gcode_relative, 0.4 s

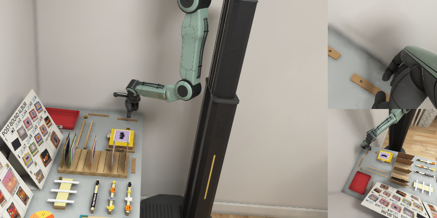R 307 -296 35, 0 2 -100, -5 -100 -2, 14, tips 22 32 129, 23 79 131, 8 52 90, -13 48 79. Base. Camera 326 1595 1071, -10 -88 -46, -99 5 12

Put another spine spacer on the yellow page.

G91 G1 X-1.4 Y-3.3 Z-1.8 A-0.4 B0.0 C0.0 S11.8
M100 (thumb) 0.5 0.9 -0.4
M100 (index) 0.1 1.0 0.1
M100 (middle) -1.0 0.8 0.7
